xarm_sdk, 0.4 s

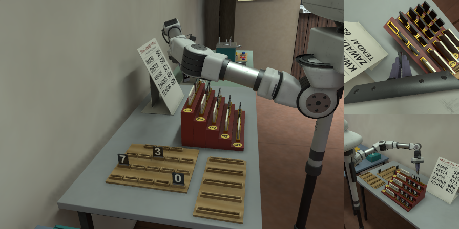R 594 -528 262, -24 -24 -94, -72 69 1, 5. Base. Camera 627 780 664, 3 -90 -43, -100 -1 -4
arm.set_servo_cartesian([594.4, -528.2, 261.5, 179.6, -19.5, -133.6])
arm.set_gripper_position(40)
base.move(0.0, 0.0, 0.0)

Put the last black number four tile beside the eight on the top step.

arm.set_servo_cartesian([551.1, -600.6, 281.6, 179.8, -19.8, -115.3])
arm.set_gripper_position(0)
base.move(-0.2, 0.1, 0.0)
